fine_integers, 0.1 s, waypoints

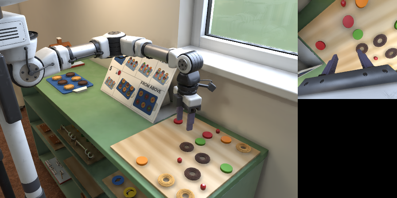R 574 -416 81, 0 1 -100, -48 -88 -1, 61. Camera -80 -787 560, 69 56 -46, 64 -77 0
57391,-41592,8147,-30362,7691,-16,6076

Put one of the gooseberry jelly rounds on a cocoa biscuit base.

58647,-47023,7147,-30136,8600,-168,6076
